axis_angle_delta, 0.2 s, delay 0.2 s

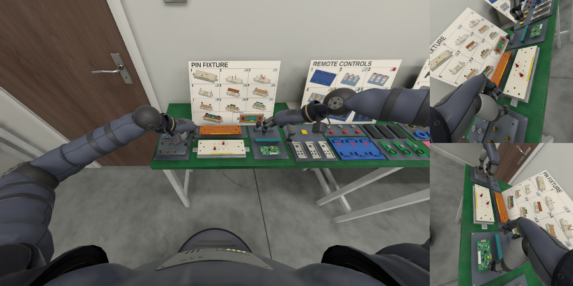R 498 -243 916, 0 0 -100, 56 83 0, 74, tips 15 2 125, 23 91 125, 7 91 125, -10 40 66, -22 39 59. L 499 103 880, 3 -2 -100, -72 69 -3, 6, tips 15 -31 124, 16 -62 125, 6 -44 74, -10 -40 66, -22 -39 60. Base. Head 0 52. Camera 125 0 1348, 62 0 -79, 0 -100 0

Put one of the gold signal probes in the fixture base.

right position: 0.0 0.0 0.0; gripper: 7.4; thumb: 0.0 0.0 -0.1; index: -0.1 0.0 0.0; middle: 0.0 0.0 0.0; ring: 0.0 0.0 0.0; little: 0.0 0.0 0.0
left position: -1.4 6.5 -0.4; rotation: 0.50 0.86 -0.01 1.3; gripper: 0.7; thumb: 0.0 -0.1 0.0; index: 0.0 0.0 0.0; middle: 0.0 0.0 0.0; ring: 0.0 0.0 0.0; little: 0.0 0.0 0.0
base: 0.0 0.0 0.0
head: -0.1 0.0
